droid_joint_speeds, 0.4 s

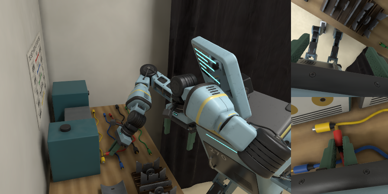R joints 16 110 -2 137 -131 57 89, 451 -415 889, 56 -19 -80, -31 -95 1, 14. L joints 150 1 -77 89 -60 103 -85, 360 -70 1132, 0 0 -100, 0 -100 0, 110. Torso joints 358. Base. Camera 898 439 1615, -55 -73 -41, -81 58 4

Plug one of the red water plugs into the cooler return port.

[0.41, 0.26, 0.01, 0.01, 0.56, -0.03, -0.20, 1.00, 0.01, -0.01, 0.00, -0.02, 0.00, 0.01, -0.01, 0.00, -0.004, 0.000, 0.000, 0.000]
